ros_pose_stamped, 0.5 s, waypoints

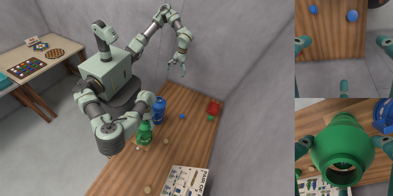R 352 -97 263, 0 0 -100, 75 67 0, 104, tips 0 -62 147, 52 28 147, -52 28 147. L 371 331 399, 0 0 -100, -90 -43 0, 120, tips 0 68 147, 59 -34 147, -59 -34 147. Base. Camera 545 -471 1025, -28 56 -78, 87 50 4
right_pose: {position: {x: 0.3516, y: -0.0971, z: 0.2632}, orientation: {x: 0.409, y: 0.913, z: 0.000, w: 0.000}}
right_gripper: {position: 0.1041}
right_thumb: {thumb_x: 0.0000, thumb_y: -0.0621, thumb_z: 0.1473}
right_index: {index_x: 0.0516, index_y: 0.0282, index_z: 0.1467}
right_middle: {middle_x: -0.0521, middle_y: 0.0283, middle_z: 0.1469}
left_pose: {position: {x: 0.3708, y: 0.3314, z: 0.3988}, orientation: {x: -0.845, y: 0.535, z: 0.000, w: 0.002}}
left_gripper: {position: 0.1200}
left_thumb: {thumb_x: 0.0000, thumb_y: 0.0680, thumb_z: 0.1465}
left_index: {index_x: 0.0588, index_y: -0.0343, index_z: 0.1465}
left_middle: {middle_x: -0.0591, middle_y: -0.0335, middle_z: 0.1465}
base: {forward: 0.0000, left: 0.0000, turn_left: 0.000}

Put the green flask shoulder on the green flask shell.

right_pose: {position: {x: 0.3510, y: -0.0971, z: 0.2587}, orientation: {x: 0.409, y: 0.912, z: -0.001, w: 0.000}}
right_gripper: {position: 0.0892}
right_thumb: {thumb_x: 0.0000, thumb_y: -0.0386, thumb_z: 0.1463}
right_index: {index_x: 0.0170, index_y: 0.0094, index_z: 0.1407}
right_middle: {middle_x: -0.0177, middle_y: 0.0107, middle_z: 0.1409}
left_pose: {position: {x: 0.3701, y: 0.3317, z: 0.3990}, orientation: {x: -0.845, y: 0.535, z: 0.000, w: 0.002}}
left_gripper: {position: 0.1202}
left_thumb: {thumb_x: 0.0000, thumb_y: 0.0679, thumb_z: 0.1466}
left_index: {index_x: 0.0586, index_y: -0.0342, index_z: 0.1466}
left_middle: {middle_x: -0.0599, middle_y: -0.0333, middle_z: 0.1463}
base: {forward: 0.0000, left: -0.0001, turn_left: 0.000}
